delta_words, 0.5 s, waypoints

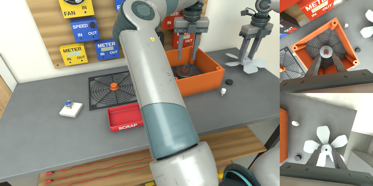R 501 489 795, 0 100 0, 96 0 29, 47. L 188 422 721, 0 100 0, 100 0 -10, 49. Base. Camera 546, -3 66 75, 100 5 0

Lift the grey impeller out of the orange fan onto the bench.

R down 5 near 1 tipaway 0 close 10 L left 1 near 1 B500500500
